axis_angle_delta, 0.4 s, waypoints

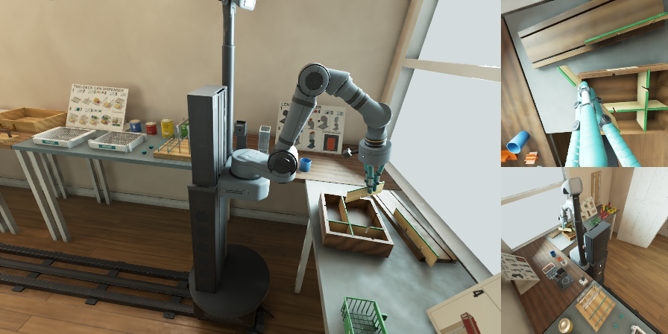R 544 -53 120, 24 13 -96, 51 -86 1, 9. Base. Camera 148 -873 580, -8 89 -46, 99 12 6

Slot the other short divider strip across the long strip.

position: -5.1 -6.5 -0.8; rotation: 0.00 0.02 -1.00 31.6; gripper: 0.0
base: 0.0 0.0 0.0
